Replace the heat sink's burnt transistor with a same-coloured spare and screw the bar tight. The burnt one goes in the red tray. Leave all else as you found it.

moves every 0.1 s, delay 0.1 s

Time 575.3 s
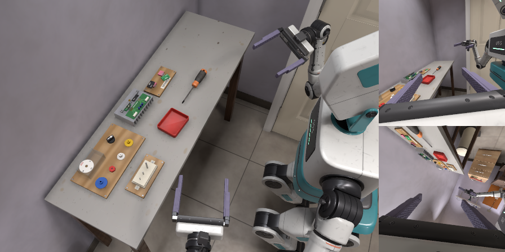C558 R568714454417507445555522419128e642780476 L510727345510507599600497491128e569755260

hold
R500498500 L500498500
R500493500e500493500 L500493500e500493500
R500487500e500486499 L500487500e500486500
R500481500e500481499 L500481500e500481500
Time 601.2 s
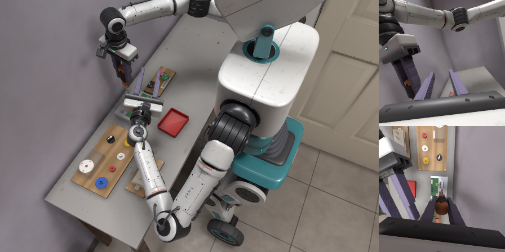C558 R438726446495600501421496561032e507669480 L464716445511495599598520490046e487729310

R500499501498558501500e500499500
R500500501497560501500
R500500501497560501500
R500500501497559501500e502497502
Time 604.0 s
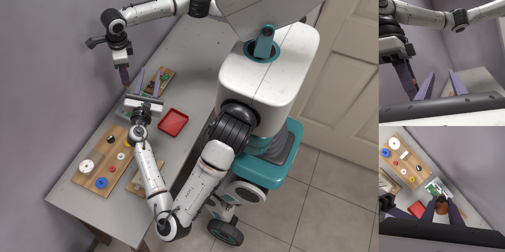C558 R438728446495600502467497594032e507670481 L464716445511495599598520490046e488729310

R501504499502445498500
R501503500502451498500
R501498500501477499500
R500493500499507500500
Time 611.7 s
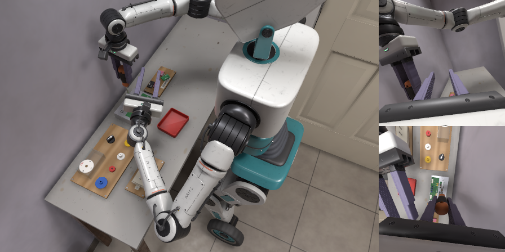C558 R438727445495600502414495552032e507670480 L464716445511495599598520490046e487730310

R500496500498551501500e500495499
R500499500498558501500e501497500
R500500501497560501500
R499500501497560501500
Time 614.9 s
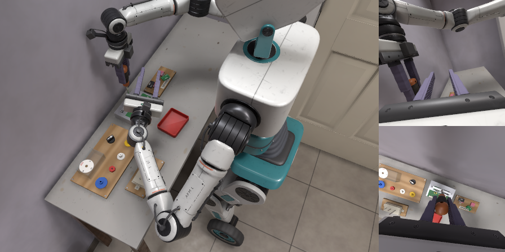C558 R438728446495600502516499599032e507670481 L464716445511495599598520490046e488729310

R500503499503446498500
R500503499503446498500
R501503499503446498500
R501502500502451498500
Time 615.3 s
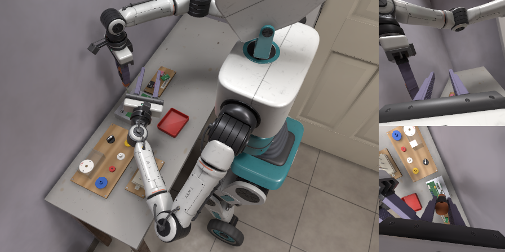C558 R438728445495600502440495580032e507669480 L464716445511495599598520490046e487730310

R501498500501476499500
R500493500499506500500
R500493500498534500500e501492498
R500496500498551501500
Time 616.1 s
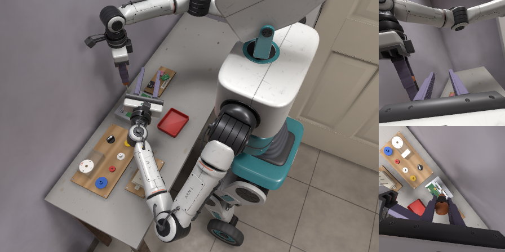C558 R438725446495600502484498599032e507668480 L464716446511495599598520490046e487730310

R501500500497560501500
R500500501497560502500
R501500500497559502500
R501500500497559501500
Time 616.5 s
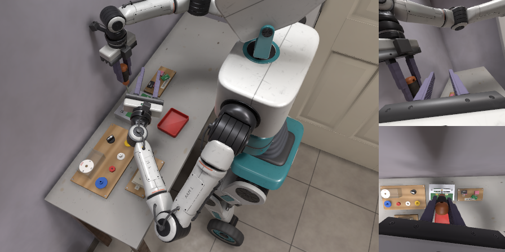C558 R438726446494600502575503566032e507668481 L464716445511495599598520490046e487730310

R501500500497560501500e500499500
R500500500497560501500
R500500500497560502500
R500503499497555501500e501498500
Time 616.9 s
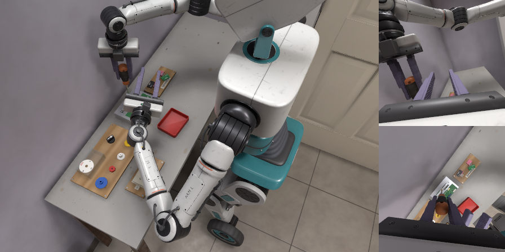C558 R438726446495600502598505483032e507669481 L464716445511495599598520490046e487729310

R500506500499530501500
R500507500500500500500
R500505500501473499500
R500503500502455499500
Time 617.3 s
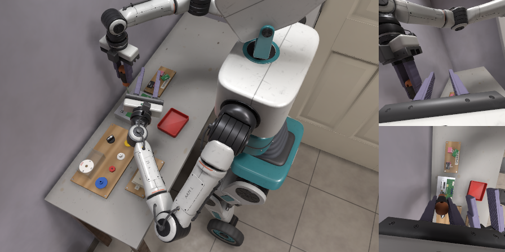C558 R439728446495600503587506452032e507668481 L464716445511495599598520490046e487730310

R500503500503447499500
R500503500503446499500
R499503500502446498500e500499499
R499503500502446498500
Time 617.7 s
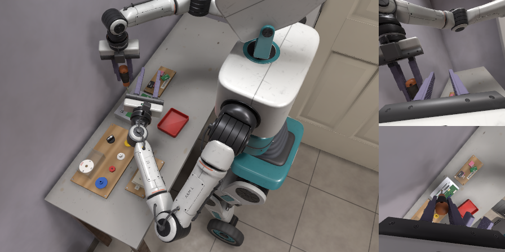C558 R439727446494600502595505530032e507669481 L464716445511495599598520490046e487730310

R499503500503446498500
R500503499503445499500
R500503499503445499500
R500503500502446498500e500499499
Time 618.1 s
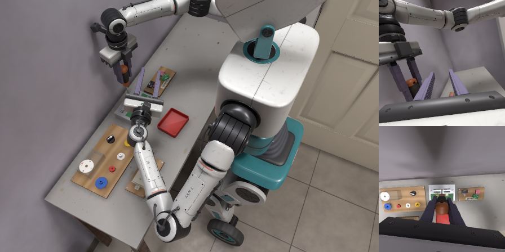C558 R438727446494600502544501590032e507670481 L464716445511495599598520490046e487730310

R500503500502446498500
R500503499503445498500
R500503499503445499500
R501503499503446498500
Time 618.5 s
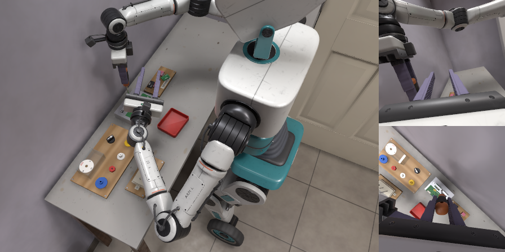C558 R438727446495600502476497597032e507669480 L464716445511495599598520490046e487730310

R501503500502446498500e500499500
R501502500502451498500
R501498500501476499500
R500493500500507500500
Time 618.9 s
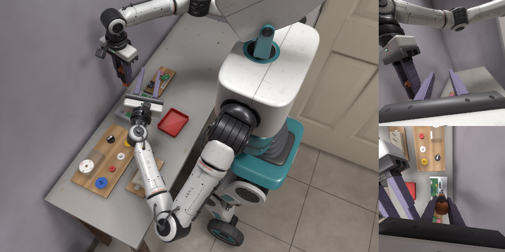C558 R438727445495600502413495549032e507669480 L464716445511495599598520490046e487729310

R500493500498534500500
R500496500497551501500
R500500501497558501500e500498501
R500500501497560501500
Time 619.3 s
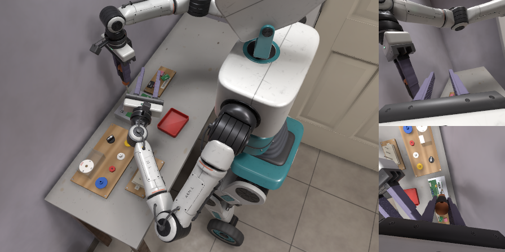C558 R438725445495600502443496582032e507668480 L464716445511495599598520490046e487729310

R500499500497560501500
R500500500497560501500
R500500501497560501500e501498501
R501500500497559501500
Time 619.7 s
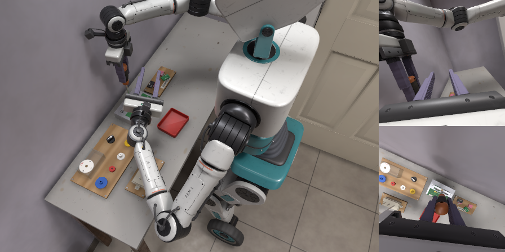C558 R438725446495600502528500596032e507668480 L464716445511495599598520490046e487729310

R500499500497559502500
R500500500497560502500
R501500501497560501500e499499500
R501500500497560501500
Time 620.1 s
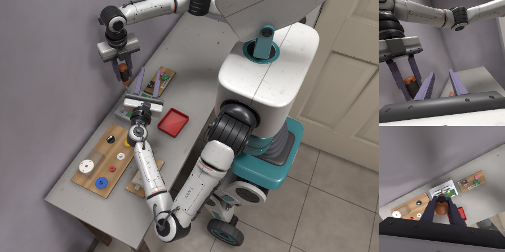C558 R438726446495600502596505527032e507668481 L464716445511495599598520490046e487729310

R500501499497560501500e500498499
R501503499498555501500
R500505500499530501500
R500507500500503501500
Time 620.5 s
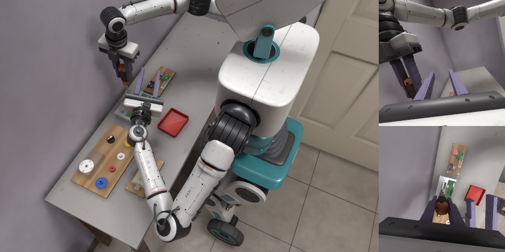C558 R439726446495600503588505454032e507668480 L464716445511495599598520490046e487729310

R500505501500495500500
hold
R500503500
hold
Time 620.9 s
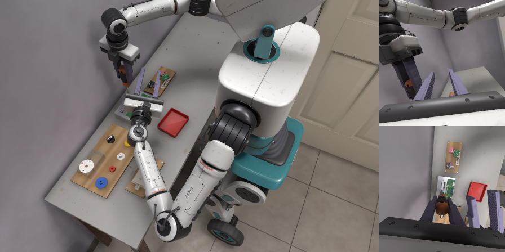C558 R439727446495600503587506451032e507669481 L464716445511495599598520490046e487729310

R500503500500496500500
R500503500501477499500
R499503500502457499500
R499503500503448499500e499498499
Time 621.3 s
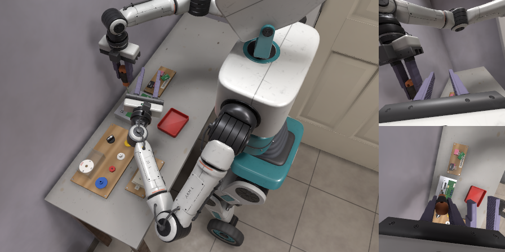C558 R439727446494600502596506472032e507669481 L464716445511495599598520490046e487729310

R499503500503446499500
R499503500503446498500
R499503500502446498500
R500503500502446499500
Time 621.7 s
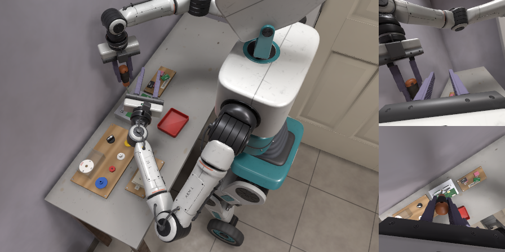C558 R438727446495600502582503557032e507669481 L464716445511495599598520490046e487729310

R500503500502446499500e499501501
R500503499503445498500
R500503499503445498500
R500503499503446499500e499500499
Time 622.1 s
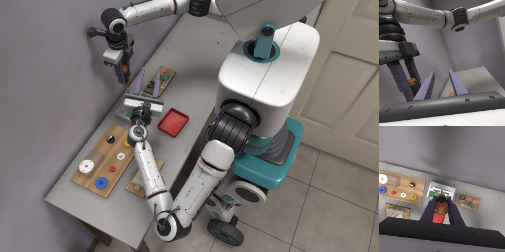C558 R438727446495600502525499597032e507669481 L464716445511495599598520490046e488729310

R500503500502446498500
R500503500502446498500
R501503499502445498500
R501503499503445499500e499500500
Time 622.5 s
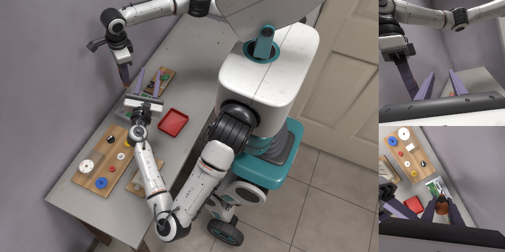C558 R438727446495600502440496580032e507670480 L464716445511495599598520490046e487729310

R501502499502451499500
R500498500501477499500
R500493500499507499500
R500493500498534500500
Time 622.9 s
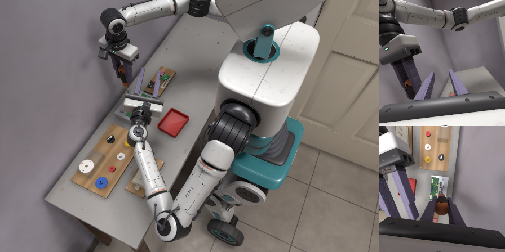C558 R438727445495600502415495552032e507669480 L464716446511495599598520490046e488729310

R500496500498551501500e502495500
R500499500497558501500
R500499501497559501500
R500500501497560501500
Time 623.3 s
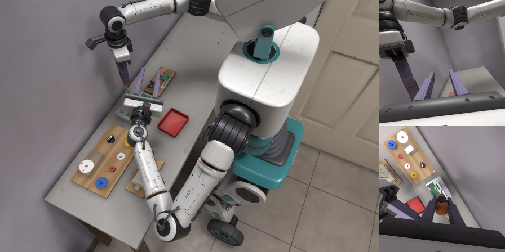C558 R438725445495600501473497596032e507668480 L464716445511495599598520490046e487730310

R500501501497560501500e500499501
R500500500497560501500
R500499500498560502500
R501500500497560502500e500498502
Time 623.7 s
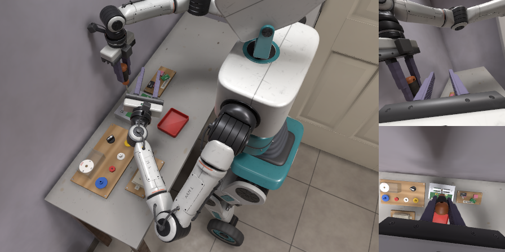C558 R438725446495600502558501581032e507668480 L464716445511495599598520490046e487729310

R501500500497559501500
R501499500497559501500
R500500500497560501500
R500501500497560502500e500498501
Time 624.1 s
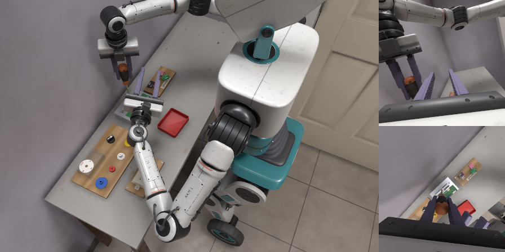C558 R439725446495600503600505506032e507668480 L464716445511495599598520490046e487730310

R500503500497555502500
R500505500499530501500
R500508500500500500500
R500505500501473499500
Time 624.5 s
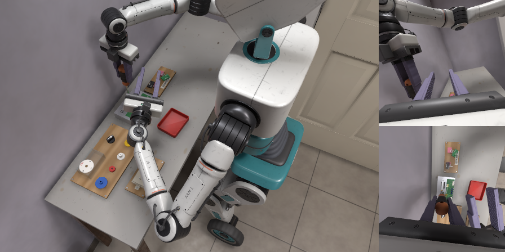C558 R438727446495600503587506452032e507668481 L464716445511495599598520490046e487730310

R500503500502455499500
R500503500503448499500e500499501
R500503500503446499500
R499503500503446498500
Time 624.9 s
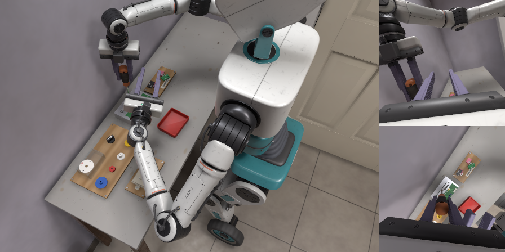C558 R439727446494600503599506511032e507668481 L464716445511495599598520490046e487730310

R499503500503446498500
R500503500502446498500
R500503500502445499500e500499502
R500503500502445499500
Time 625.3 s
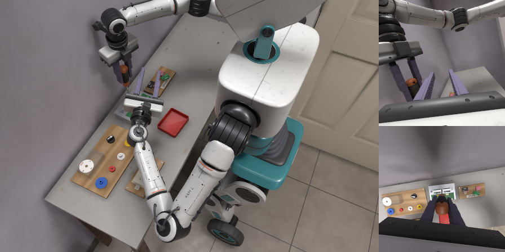C558 R438727446494600502553501585032e507669481 L464716445511495599598520490046e487730310

R500503499503446498500
R500503499503446498500
R500503499503445498500
R500503499502445498500e501499499
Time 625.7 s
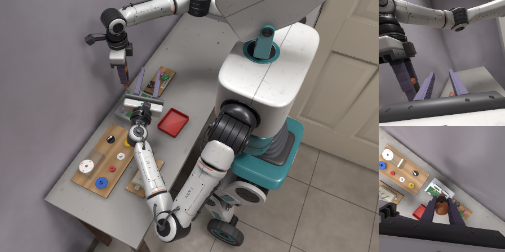C558 R438727446495600502476497597032e507669480 L464716445511495599598520490046e487730310

R501503499502446498500
R501503499502446498500
R501503499502449498500
R501503500501468499500
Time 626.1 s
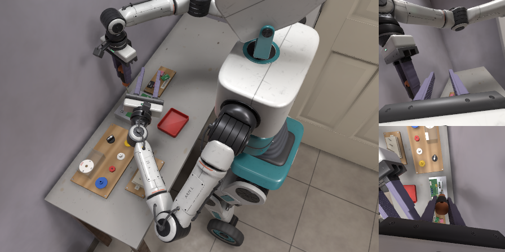C558 R438727445495600502420495559032e507669480 L464716445511495599598520490046e487730310

R501503500500488499500
hold
hold
R500498500500508500500
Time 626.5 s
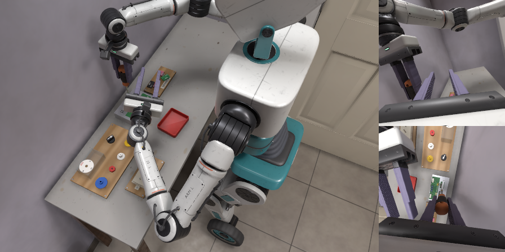C558 R438727446495600502410495543032e507669480 L464716445511495599598520490046e487730310

R500493500499519500500
R499493500498537500500e501495498
R499497500497552501500e500495499
R500500501497558501500
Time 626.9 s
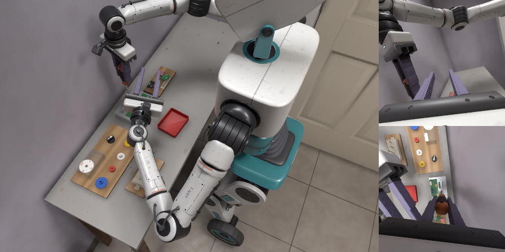C558 R438725446495600502443496582032e507668480 L464716445511495599598520490046e487729310

R500500501497559501500
R500499500497560501500
R501500500497560501500e501497502
R501500500497559501500
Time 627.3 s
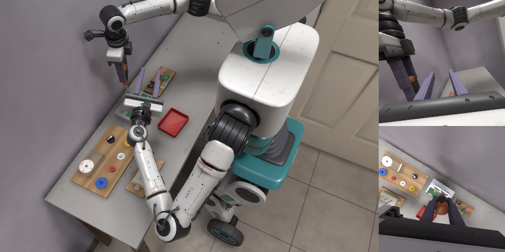C558 R438725446495600502528500596032e507668480 L464716445511495599598520490046e487729310

R501499501497560501500
R501500501497560501500
R500500500498560502500e501499501
R500500499498560501500
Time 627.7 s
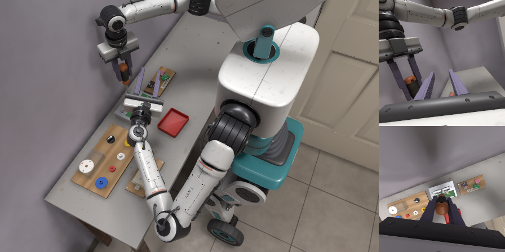C558 R438725446495600502592504538032e507667481 L464716446511495599598520490046e487729310

R501500499497560501500
R501501500497560502500e501497502
R500502500497555502500
R500505500
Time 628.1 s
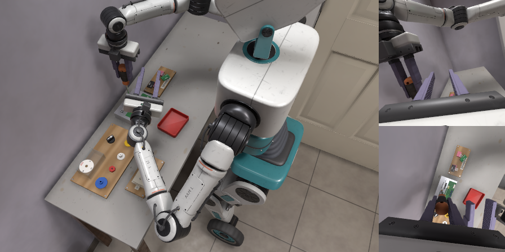C558 R439726446495600503592506462032e507667480 L464716446511495599598520490046e487730310

R500507500500500500500
R500505501502473499500
R500503500502455499500
R500503500503448499500
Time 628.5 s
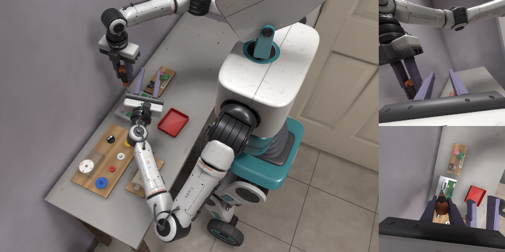C558 R439727446495600503596506472032e507668481 L464716445511495599598520490046e487730310

R499503500503446499500e500501501
R499503500503445498500
R499503500503446498500
R499503500503446499500e500500500
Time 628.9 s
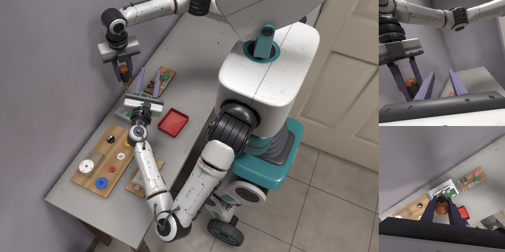C558 R438727446495600502587504549032e507668481 L464716445511495599598520490046e488729310

R499503500502446499500
R499503500502445498500
R499503500503445499500
R500503499503446499500e499500499
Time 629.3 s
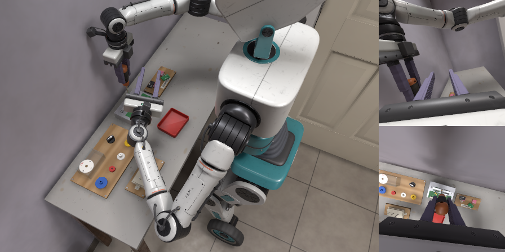C558 R438727446495600502525500597032e507669481 L464716445511495599598520490046e487730310

R500503499502446499500
R500503499503446499500
R500503499503445498500
R500503499503445498500e499500497
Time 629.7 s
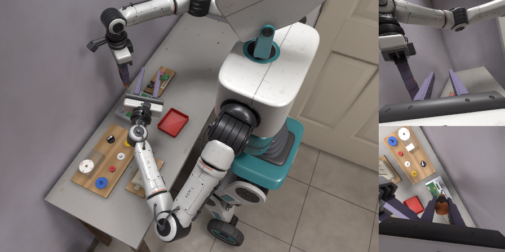C558 R438727446495600502449496586032e507669481 L464716445511495599598520490046e487729310

R500502500502451499500
R500498500500477499500
R500493500499507500500
R500493500499533501500
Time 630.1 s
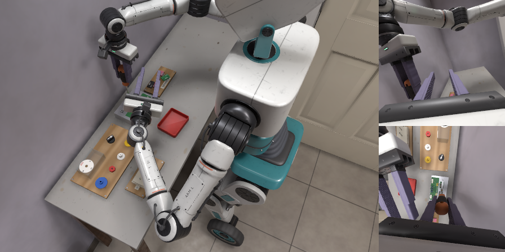C558 R438727446496600501415496552032e507669480 L464716446511495599598520490046e488729310

R500496501498551501500e501496500
R500500501497558501500e500498500
R500500501497560501500
R500500500497560501500e501499500
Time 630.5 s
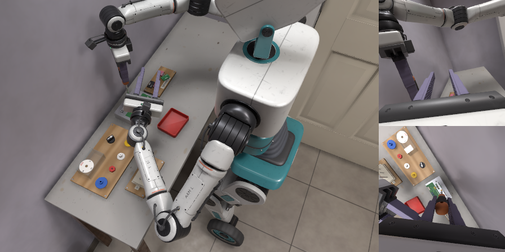C558 R438725446495600502473497596032e507668480 L464716445511495599598520490046e487729310

R500500500497560501500
R501499500497560501500
R501499500497560502500e500499503
R501500501497560502500
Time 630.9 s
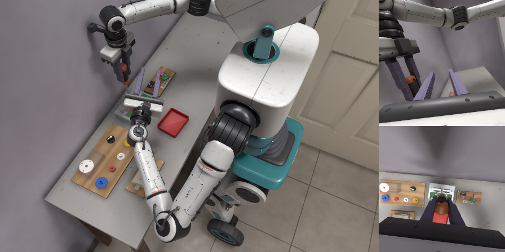C558 R438725446495600502567502574032e507667480 L464716445511495599598520490046e487729310

R501500501497559501500e501497501
R501500500497559501500
R500500499497560501500
R500501499497560502500
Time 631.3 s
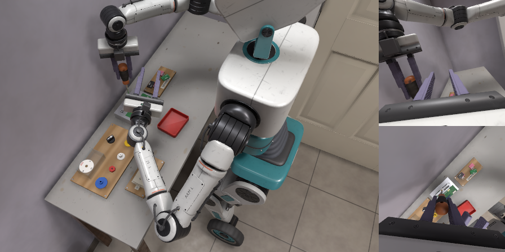C558 R438725446495600502600505506032e507667481 L464716445511495599598520490046e487730310

R500503500498555502500e500498500
R500505500499530501500
R500507500500500500500
R500505500501473499500
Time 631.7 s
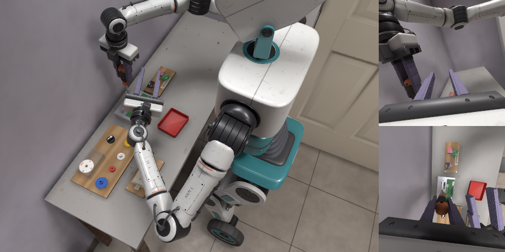C558 R439727446495600503586506449032e507667480 L464716445511495599598520490046e487730310

R500503501502455499500
R500503501503448499500
R499503500503446498500e501502500
R499503500503446498500
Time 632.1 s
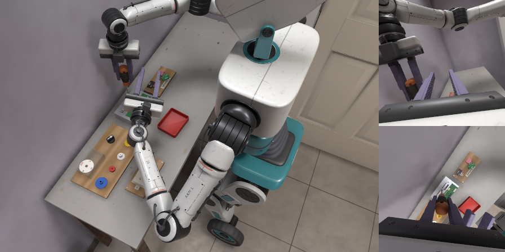C558 R438727446494600502598505521032e507668481 L464716445511495599598520490046e487729310

R499503500503446499500
R499503500503446499500e500500500
R499503500502445498500
R499503500503445498500
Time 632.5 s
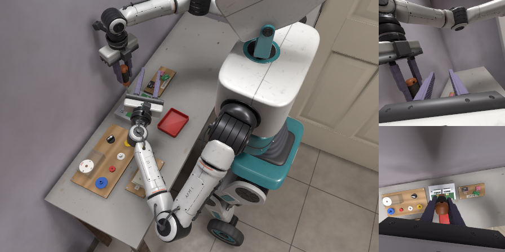C558 R438727446495600502553501585032e507668481 L464716445511495599598520490046e487729310

R500503499503446499500
R500503500502446499500e500500501
R499503500502446499500
R499503499503446499500
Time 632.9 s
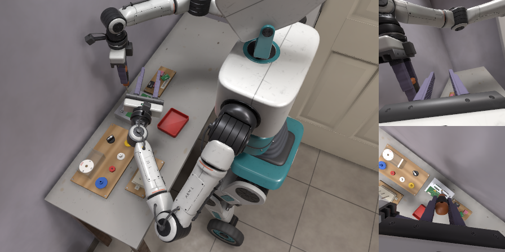C558 R438727446495600501476497597032e507668481 L464716445511495599598520490046e487730310

R500503499503445499500
R500503499503445499500
R500503500502449499500e499500500
R500503500501468499500
